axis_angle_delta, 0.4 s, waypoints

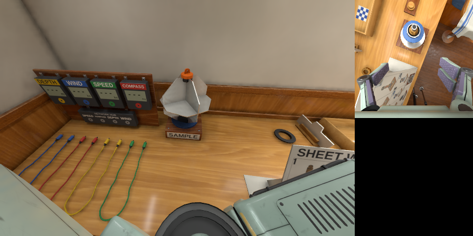R 542 -611 1108, 10 -22 -97, -78 -63 5, 111. Base. Camera 232 36 1338, 67 31 -67, 42 -91 0

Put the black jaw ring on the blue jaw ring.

position: 6.6 3.6 5.3; rotation: -0.67 -0.26 -0.70 8.7
base: 0.0 0.0 0.0
